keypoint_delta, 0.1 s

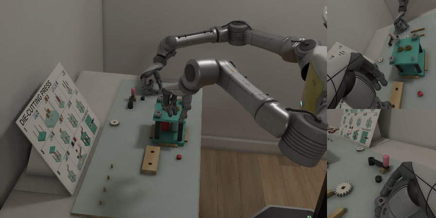R 6 944 1705, 22 81 -54, -92 0 -39, 12, tips 16 30 122, 18 69 124, 7 47 73, -11 45 64. L 82 726 1176, 0 100 0, 57 0 -82, 31, tips 15 -27 134, 26 -74 135, 7 -74 135, -11 -43 71. Base. Camera 958, 3 51 86, 100 -5 0

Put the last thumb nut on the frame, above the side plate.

R501492500488500496511500505t500503500i500497499m500501500r500500500 L500500500t499500500m500500500r500500500 B500500500
